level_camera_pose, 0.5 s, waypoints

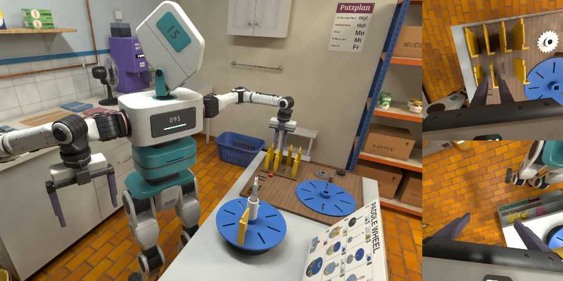R -335 508 555, 0 100 0, 80 0 59, 128. L 387 621 1202, 0 100 0, 89 0 -46, 26. Base. Camera 768, 1 44 90, 100 -3 0
R416627389500600500580500559128 L597655551500600500589500454026 B500500500

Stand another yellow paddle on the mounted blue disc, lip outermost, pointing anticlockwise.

L597666551499600500588500453000
